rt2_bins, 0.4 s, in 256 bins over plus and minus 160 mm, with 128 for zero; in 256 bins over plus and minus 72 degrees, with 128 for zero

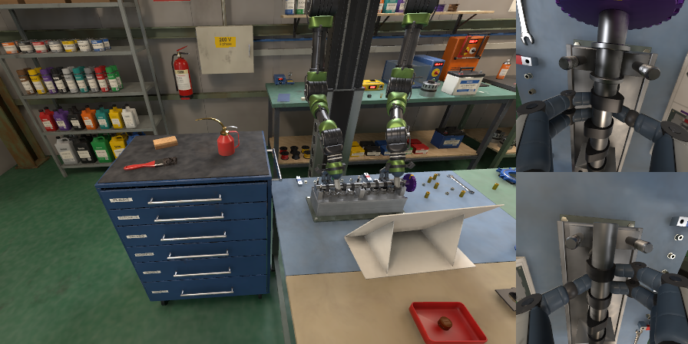R 511 -218 120, -9 -1 -100, -98 -17 9, 19, tips 0 -19 128, 12 21 130, -12 14 128. L 510 48 115, -9 -1 -100, 100 1 -9, 18, tips 0 17 128, 12 -18 130, -12 -18 130. Base. Camera 1370 -577 802, -83 4 -56, 6 100 -2

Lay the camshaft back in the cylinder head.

0 129 128 130 128 128 128 247 128 128 128 128 128 128 128 128 128 128 129 130 128 128 128 250 128 128 128 128 128 128 128 128 128 128 128 128
